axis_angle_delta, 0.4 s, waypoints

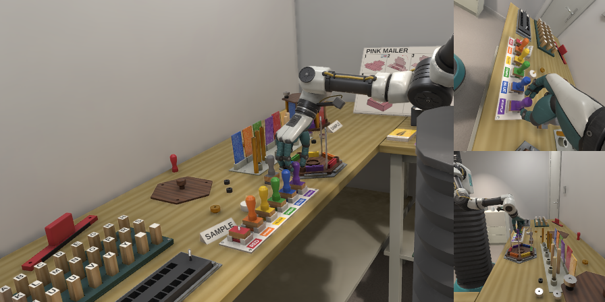R 457 -428 86, 0 -1 -100, 59 81 -1, 32, tips 15 24 124, 24 70 125, 7 71 125, -10 40 66, -21 39 60. Base. Camera 146 743 546, 38 -87 -32, -92 -37 -10

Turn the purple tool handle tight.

position: 0.1 0.1 0.1; rotation: 0.00 0.00 1.00 26.1; gripper: 3.2; thumb: 0.0 0.0 0.0; index: 0.0 0.0 0.0; middle: 0.0 0.0 0.0; ring: 0.0 0.0 0.0; little: 0.0 0.0 0.0
base: 0.0 0.0 0.0
